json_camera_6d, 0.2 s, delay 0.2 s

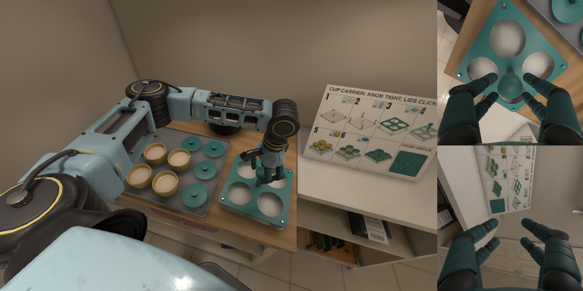R 539 187 340, 44 -52 73, 9 -78 -62, 36, tips 19 -26 131, 19 26 131, -19 26 131, -19 -26 131. L 143 85 543, 0 66 75, -31 -72 63, 40, tips 19 28 131, 19 -28 131, -19 -29 131, -19 28 131. Base. Head 32 49. Camera 1009, 0 -66 -75
{"right": {"position": [0.539, 0.187, 0.340], "rotation": [-0.894, -0.336, 0.296, 0.090, -0.782, -0.617], "gripper": 0.036, "thumb": [0.019, -0.026, 0.131], "index": [0.019, 0.026, 0.131], "middle": [-0.019, 0.026, 0.131], "ring": [-0.019, -0.026, 0.131]}, "left": {"position": [0.143, 0.085, 0.543], "rotation": [-0.952, 0.227, -0.204, -0.306, -0.716, 0.627], "gripper": 0.040, "thumb": [0.019, 0.028, 0.131], "index": [0.019, -0.028, 0.131], "middle": [-0.019, -0.029, 0.131], "ring": [-0.019, 0.028, 0.131]}, "base": [0.000, 0.000, 0.000], "head": [0.550, 0.851]}

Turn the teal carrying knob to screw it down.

{"right": {"position": [0.539, 0.187, 0.340], "rotation": [-0.894, -0.337, 0.296, 0.090, -0.782, -0.617], "gripper": 0.036, "thumb": [0.019, -0.026, 0.131], "index": [0.019, 0.026, 0.131], "middle": [-0.019, 0.026, 0.131], "ring": [-0.019, -0.026, 0.131]}, "left": {"position": [0.143, 0.085, 0.543], "rotation": [-0.226, 0.732, -0.643, -0.974, -0.173, 0.146], "gripper": 0.040, "thumb": [0.019, 0.029, 0.131], "index": [0.019, -0.028, 0.131], "middle": [-0.019, -0.028, 0.131], "ring": [-0.019, 0.028, 0.131]}, "base": [0.000, 0.000, 0.000], "head": [0.549, 0.851]}
